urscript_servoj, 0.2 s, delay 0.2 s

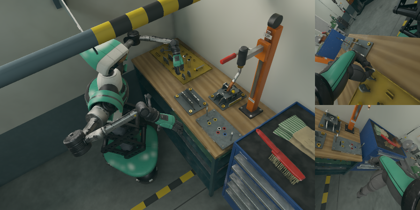R joints 53 113 -21 128 100 -64 30, 420 -355 278, 0 0 -100, 100 0 0, 96, tips 15 -12 123, 21 106 124, 4 106 125, -13 107 122, -28 104 102. L joints 84 75 -77 99 120 -69 -76, 481 289 87, 10 -2 -99, -1 100 -2, 1, tips 15 -38 124, 23 -53 126, 7 -54 125, -10 -42 56, -22 -41 51. Torso joints 193. Base. Camera 503 -985 1217, -12 64 -76, 99 1 -15
servoj([0.9189, 1.9738, -0.3727, 2.2311, 1.7413, -1.1139, 0.5283]) # right
rq_move(0) # right
set_thumb([0.015, -0.012, 0.123]) # right
set_index([0.021, 0.106, 0.124]) # right
set_middle([0.004, 0.106, 0.125]) # right
set_ring([-0.013, 0.107, 0.122]) # right
set_little([-0.028, 0.104, 0.102]) # right
servoj([1.4586, 1.3176, -1.3481, 1.7197, 2.0986, -1.2004, -1.3304]) # left
rq_move(253) # left
set_thumb([0.015, -0.038, 0.124]) # left
set_index([0.023, -0.053, 0.126]) # left
set_middle([0.007, -0.054, 0.125]) # left
set_ring([-0.010, -0.042, 0.056]) # left
set_little([-0.022, -0.041, 0.051]) # left
set_torso([0.193])
set_base([0.000, 0.000, 0.0000])

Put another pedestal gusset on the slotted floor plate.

servoj([1.4423, 1.4011, -1.3781, 2.0303, 1.6812, -0.8302, -0.4922]) # left
rq_move(255) # left
set_thumb([0.017, -0.056, 0.117]) # left
set_index([0.021, -0.043, 0.121]) # left
set_middle([0.006, -0.045, 0.121]) # left
set_ring([-0.011, -0.043, 0.056]) # left
set_little([-0.022, -0.042, 0.051]) # left
set_base([0.000, 0.000, -0.0001])
